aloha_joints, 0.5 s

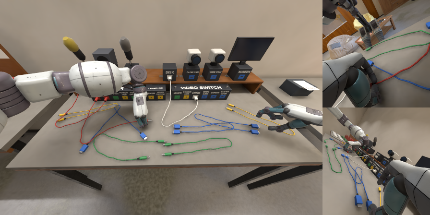R joints 116 101 -100 106 161 -45 -92, 565 -502 65, 30 40 -87, 52 69 50, 40, tips 22 17 145, 22 100 147, 9 54 93. L joints 118 38 -96 98 120 -91 -107, 614 108 -2, 1 0 -100, 96 26 1, 0, tips 24 -44 133, 27 -70 135, 9 -54 93. Torso joints 329. Base. Head 0 45. Camera 246 0 481, 71 0 -71, 0 -100 0
[2.062, 0.671, -1.671, 1.717, 2.089, -1.593, -1.861, 0.00, 0.024, -0.044, 0.133, 0.027, -0.070, 0.135, 0.009, -0.054, 0.093, 2.028, 1.760, -1.751, 1.848, 2.813, -0.783, -1.606, 0.33, 0.022, 0.017, 0.145, 0.022, 0.100, 0.147, 0.009, 0.054, 0.093, 0.329, 0.000, 0.000, 0.000, 0.000, 0.785]

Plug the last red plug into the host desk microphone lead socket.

[2.059, 0.671, -1.673, 1.714, 2.084, -1.591, -1.866, 0.00, 0.024, -0.049, 0.131, 0.028, -0.065, 0.133, 0.009, -0.054, 0.090, 2.028, 1.759, -1.750, 1.848, 2.813, -0.783, -1.605, 0.33, 0.022, 0.017, 0.145, 0.022, 0.099, 0.146, 0.009, 0.054, 0.093, 0.329, 0.000, 0.000, 0.000, 0.001, 0.785]
